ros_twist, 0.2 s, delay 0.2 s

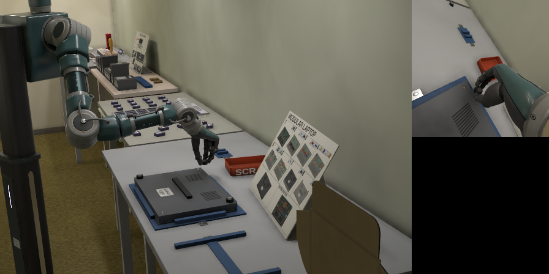R 340 -467 75, 0 1 -100, 100 8 0, 16, tips 14 31 124, 23 61 125, 6 63 125, -10 43 56, -22 42 51. Base. Camera -959 -1834 704, 67 69 -28, 71 -70 -4

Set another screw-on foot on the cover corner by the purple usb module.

twist: {linear: {x: 0.002, y: -0.002, z: -0.003}, angular: {x: 0.00, y: 0.00, z: 0.00}}
gripper: {position: 0.001}
thumb: {thumb_x: 0.000, thumb_y: 0.000, thumb_z: 0.000}
index: {index_x: 0.000, index_y: 0.000, index_z: 0.000}
middle: {middle_x: 0.000, middle_y: 0.000, middle_z: 0.000}
ring: {ring_x: 0.000, ring_y: 0.000, ring_z: 0.000}
little: {little_x: 0.000, little_y: 0.000, little_z: 0.000}
cmd_vel: {linear: {x: 0.000, y: 0.002}, angular: {z: 0.00}}
